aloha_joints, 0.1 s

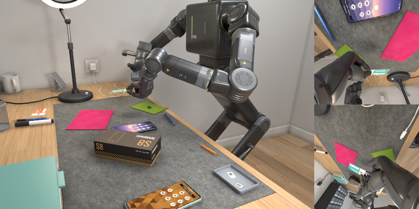R joints 40 41 -60 125 -141 54 21, 440 -10 141, 61 79 -4, -4 -1 -100, 72, tips 15 -12 123, 15 105 123, 6 44 74, -10 40 66, -22 40 59. L joints 35 37 -37 105 75 -74 161, 470 75 106, 38 -90 -22, 31 -11 95, 0, tips 17 -41 124, 19 -51 126, 6 -45 63, -10 -43 56, -22 -41 51. Torso joints 279. Camera 765 1015 377, -39 -86 -32, -91 41 1
[0.607, 0.642, -0.641, 1.832, 1.310, -1.294, 2.817, 0.00, 0.017, -0.041, 0.124, 0.019, -0.051, 0.126, 0.006, -0.045, 0.063, -0.010, -0.043, 0.056, -0.022, -0.041, 0.051, 0.705, 0.715, -1.046, 2.175, -2.466, 0.941, 0.367, 0.75, 0.015, -0.012, 0.123, 0.015, 0.105, 0.123, 0.006, 0.044, 0.074, -0.010, 0.040, 0.066, -0.022, 0.040, 0.059, 0.279]

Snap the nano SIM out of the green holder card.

[0.598, 0.644, -0.638, 1.843, 1.300, -1.283, 2.825, 0.01, 0.019, -0.059, 0.117, 0.020, -0.032, 0.117, 0.006, -0.045, 0.064, -0.011, -0.043, 0.056, -0.022, -0.041, 0.051, 0.735, 0.725, -1.067, 2.172, -2.437, 0.946, 0.312, 0.67, 0.015, -0.007, 0.124, 0.015, 0.094, 0.125, 0.006, 0.043, 0.074, -0.010, 0.040, 0.065, -0.022, 0.040, 0.059, 0.279]
